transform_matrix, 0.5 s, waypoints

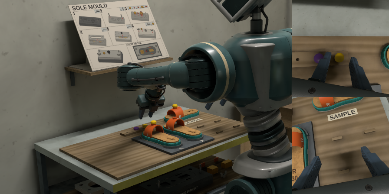R 401 -210 128, 57 0 -82, 0 -100 -1, 80. L 624 -8 81, 58 -14 -81, -24 -97 0, 37. Base. Camera -908 1208 661, 76 -60 -25, -63 -77 -4
right matrix: 0.823 -0.004 0.567 0.401 -0.006 -1.000 0.003 -0.210 0.567 -0.006 -0.823 0.128; gripper: 0.080
left matrix: 0.783 -0.237 0.575 0.624 -0.190 -0.972 -0.141 -0.008 0.593 0.001 -0.806 0.081; gripper: 0.037
base: 0.000 0.000 0.000

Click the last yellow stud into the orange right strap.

left matrix: 0.786 -0.245 0.567 0.638 -0.196 -0.970 -0.146 -0.014 0.586 0.004 -0.810 0.038
